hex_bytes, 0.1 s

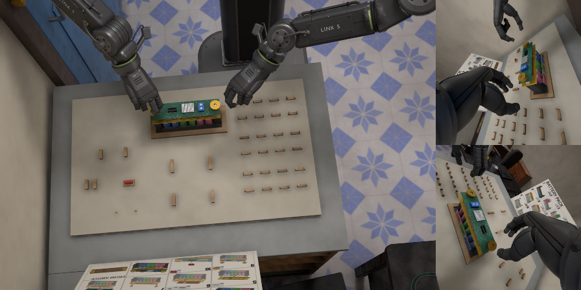R -231 1194 521, -7 100 -5, 58 -1 -81, 34, tips 12 16 104, 20 62 105, 5 63 106, -8 34 55, -18 33 50. L -14 1222 538, -10 98 -19, 79 20 58, 33, tips 13 -17 105, 20 -63 105, 5 -62 106, -8 -34 55, -18 -33 50. Base. Camera 1364, -5 95 32, 100 6 0

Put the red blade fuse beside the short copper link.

7F07F78068008008009548008008008008008008008008008008008008008008008097F2803800800800978800800800800800800800800800800800800800800800800872800
